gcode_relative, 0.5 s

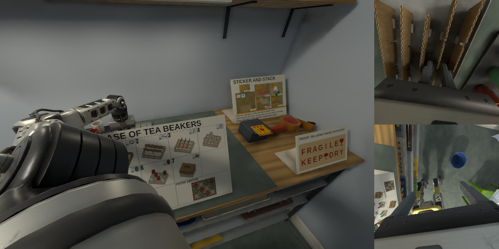R 358 -186 398, 0 0 -100, 0 -100 0, 110. L 177 694 36, 0 0 -100, -94 34 0, 22. Base. Head 52 36. Camera 94 69 523, 49 63 -59, 79 -61 0

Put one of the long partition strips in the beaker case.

T2 G91 G1 X-0.6 Y-0.6 Z-0.1 A0.0 B0.0 C0.0 S0.0
